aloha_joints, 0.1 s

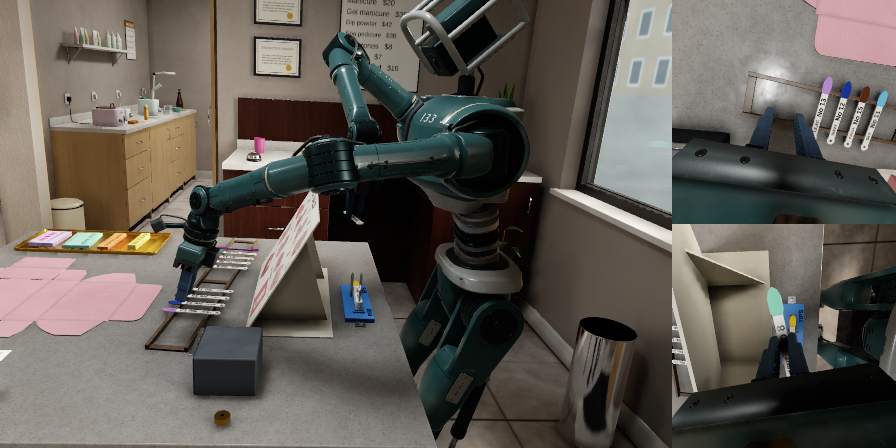R joints 128 3 -117 126 -66 64 3, 262 -41 224, 4 -22 -97, -98 -21 1, 12. L joints 87 24 -112 64 -92 56 -142, 628 174 98, 27 -3 -96, -10 -100 0, 28. Torso joints 451. Base. Camera 375 1177 547, -6 -96 -28, -100 4 5
[1.525, 0.420, -1.948, 1.110, -1.602, 0.972, -2.487, 0.26, 2.234, 0.057, -2.045, 2.206, -1.148, 1.115, 0.048, 0.11, 0.451, 0.000, 0.000, 0.000]

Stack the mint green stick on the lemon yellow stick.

[1.525, 0.420, -1.948, 1.110, -1.601, 0.972, -2.487, 0.26, 2.126, -0.122, -2.143, 2.149, -1.227, 1.018, 0.277, 0.00, 0.451, 0.000, 0.000, 0.000]
